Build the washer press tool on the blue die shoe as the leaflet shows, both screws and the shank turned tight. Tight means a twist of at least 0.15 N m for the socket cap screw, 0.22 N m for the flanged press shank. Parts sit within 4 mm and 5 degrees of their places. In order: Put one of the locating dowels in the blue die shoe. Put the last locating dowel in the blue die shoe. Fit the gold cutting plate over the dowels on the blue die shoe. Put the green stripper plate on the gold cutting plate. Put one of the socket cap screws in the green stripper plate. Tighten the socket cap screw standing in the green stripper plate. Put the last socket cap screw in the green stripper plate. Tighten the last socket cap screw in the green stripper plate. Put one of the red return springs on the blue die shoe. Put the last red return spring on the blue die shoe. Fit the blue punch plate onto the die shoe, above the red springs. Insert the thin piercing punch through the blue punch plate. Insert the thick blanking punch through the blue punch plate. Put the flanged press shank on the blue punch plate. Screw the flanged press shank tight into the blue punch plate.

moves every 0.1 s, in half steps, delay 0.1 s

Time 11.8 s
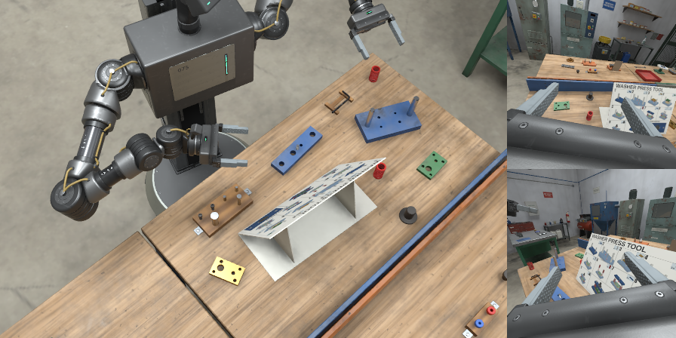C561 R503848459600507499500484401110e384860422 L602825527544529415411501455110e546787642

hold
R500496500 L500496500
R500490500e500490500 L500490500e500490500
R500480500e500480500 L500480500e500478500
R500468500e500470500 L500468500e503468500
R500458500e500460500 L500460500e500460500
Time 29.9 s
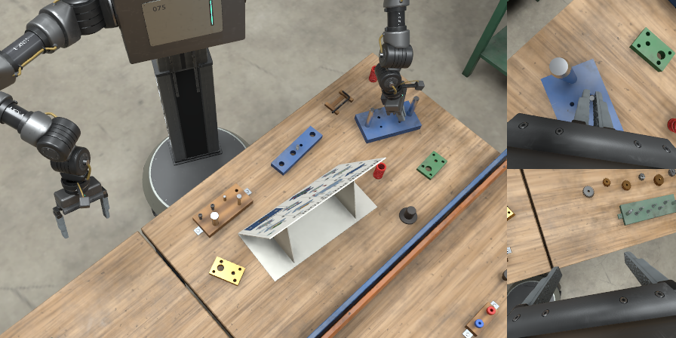C561 R396859402502591458424474440110e341775451 L635912528541590488471500404008e609801579

L500514503
L501518501501502501500
L501518501
L501520501
L501524501
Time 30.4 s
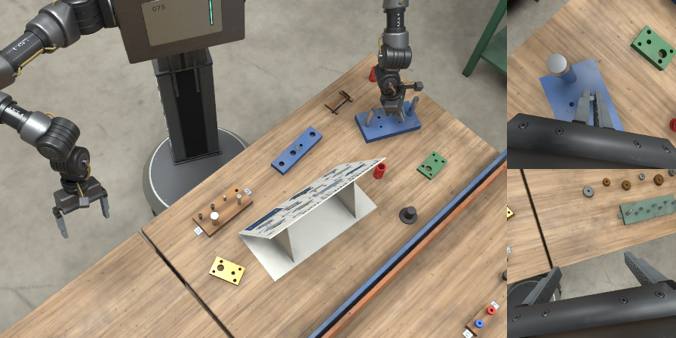C561 R395859402502591458424474440110e341775451 L635913528542590487471500404008e609802578

L503502500
hold
hold
L501498501
hold
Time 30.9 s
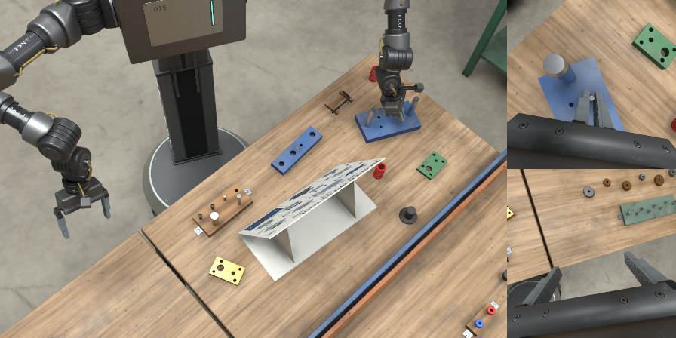C561 R396859402502591458424474440110e341775451 L635914528540591488470500405008e609802578

hold
L501502501
L503508500
L503512500
L504516501
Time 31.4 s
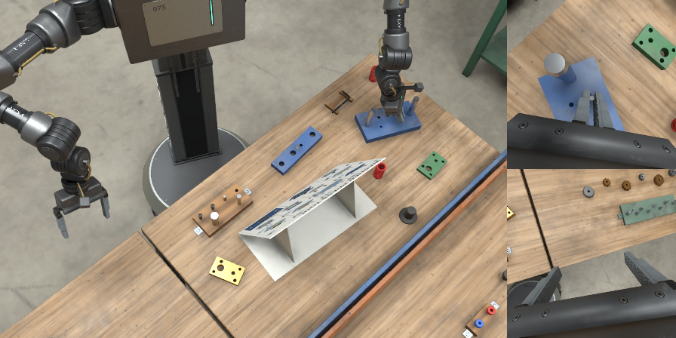C561 R395859402502591458424474440110e341775451 L635914528541590487470500405008e609802578

L504518501
L506520500
hold
hold
L503512500
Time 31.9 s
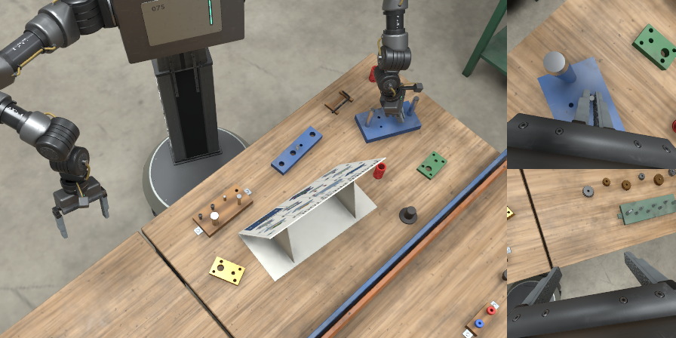C561 R395859402502591458424474440110e341775451 L635914528541590487471500404008e609802577

L501508501
L501504501
L501500501
L501498501
hold
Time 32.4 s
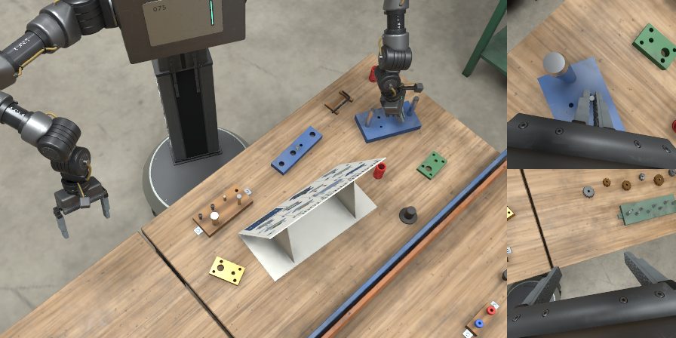C561 R396859402502591458424474440110e341776451 L635914528541590487470500405008e609802578

hold
L500498500500500500518
hold
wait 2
L499500501
hold
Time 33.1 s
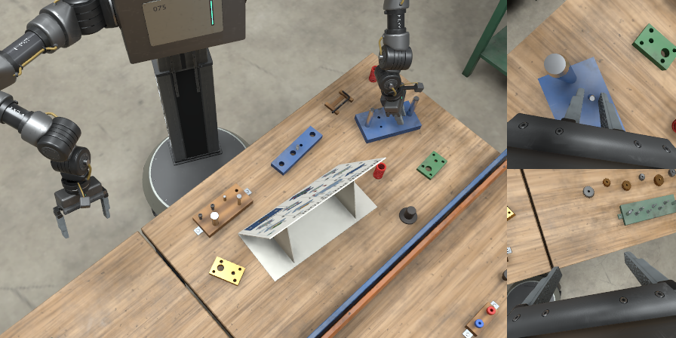C561 R396859402502591458424474440110e341775451 L635914528541590487470500404026e609802578

L494488503
L484464504
L470444493500502500500
L452434469500506500500
L439442445500514500506
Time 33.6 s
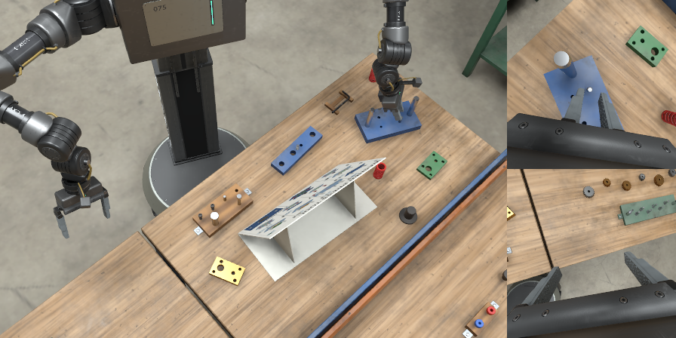C561 R396859402502591458424474440110e341775450 L631906527540591487469500405026e609799582

L428454428500522500500
L421468421501526501500
L416476422501526501500
L412480424500528500500e503504424
L411484428499528501500e498504422
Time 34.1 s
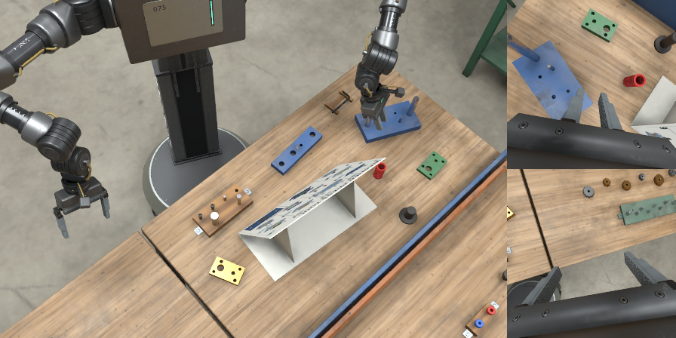C561 R396859402502591458424474440110e341775451 L610896509537591479450500413026e610799573

L408486428499528501500e496506417
L406490432499528501500e491508415
L402492434499528501500
L401494438500528503500
L399496439500528503500
